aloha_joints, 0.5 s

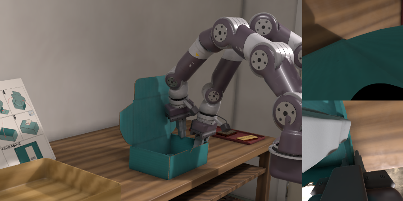R joints -24 40 7 108 -14 17 40, 448 -31 28, 16 -1 -99, -5 -100 0, 16. L joints -17 39 17 78 30 41 -39, 520 -31 90, 5 -36 -93, -57 -78 27, 0. Torso joints 632. Base. Camera -269 1376 503, 54 -82 -18, -83 -56 5
[-0.303, 0.682, 0.288, 1.361, 0.523, 0.712, -0.677, 0.00, -0.421, 0.702, 0.118, 1.888, -0.241, 0.298, 0.700, 0.17, 0.632, 0.000, 0.000, 0.000]

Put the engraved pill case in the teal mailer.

[-0.256, 0.518, 0.295, 1.532, 0.311, 0.648, -0.356, 0.14, -0.422, 0.643, 0.096, 1.911, -0.203, 0.355, 0.661, 0.30, 0.632, 0.000, 0.000, 0.000]
